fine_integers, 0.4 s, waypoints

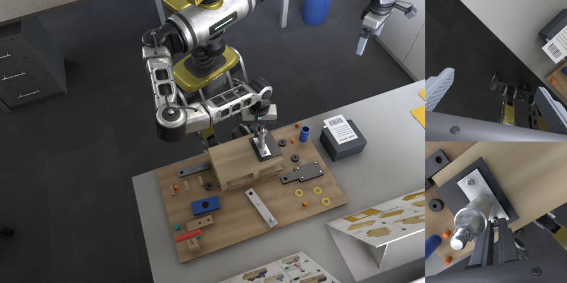R 380 -89 149, 8 -7 -99, -65 -76 0, 8. L 431 363 310, 1 0 -100, 17 -99 0, 110. Base. Camera 833 -533 1109, -47 27 -84, 62 78 -10
37996,-8886,14893,29084,-10702,1551,785,43100,36347,30969,31285,2675,130,11000,0,0,0

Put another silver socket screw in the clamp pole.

37976,-8853,14362,29096,-10713,1561,561,43095,36347,30965,31285,2677,128,11000,1,-5,1
